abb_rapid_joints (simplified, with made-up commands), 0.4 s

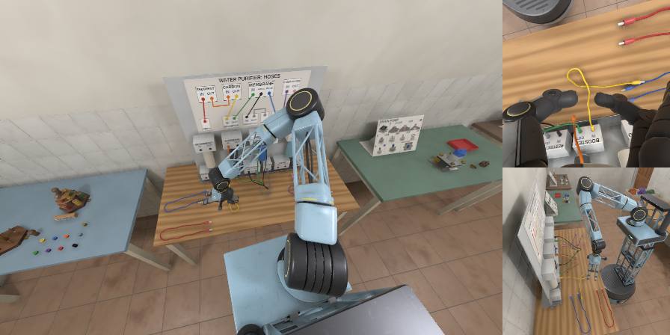R joints 25 68 58 129 -99 54 34, 525 196 993, 11 0 -99, 36 93 4, 24, tips 0 -25 158, 30 125 157, 0 23 160, -30 119 162. Torso joints 745. Base. Head -16 50. Camera 14 181 1892, 62 -18 -77, -28 -96 0
MoveAbsJ [25.3,67.9,58.4,129.1,-98.8,53.5,33.9], v10, fine, tool0;
g_MoveTo 24.2;
Set_thumb [0.0,-24.9,158.1];
Set_index [30.3,125.0,156.6];
Set_middle [0.0,22.6,159.8];
Set_ring [-30.3,118.9,162.0];
Set_torso [745.0];
Set_base [0.0,0.0,0.0];
Set_head [-16.0,50.0];

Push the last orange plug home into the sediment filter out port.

MoveAbsJ [28.6,70.4,61.1,121.6,-78.7,54.0,-2.8], v80, fine, tool0;
g_MoveTo 24.1;
Set_thumb [0.0,-24.7,158.0];
Set_middle [0.0,22.5,159.9];
Set_ring [-30.3,124.3,156.5];
Set_base [0.2,0.0,0.0];
